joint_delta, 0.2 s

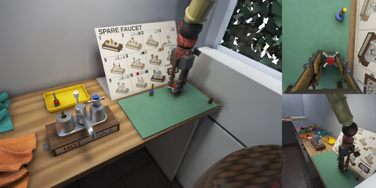R joints 5 37 37 76 0 30 -116, 641 -55 899, 0 0 -100, 93 35 0, 35. Torso joints 380. Camera 57 256 1350, 76 -20 -62, -19 -98 9

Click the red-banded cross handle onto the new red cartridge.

R498484499511499506518488
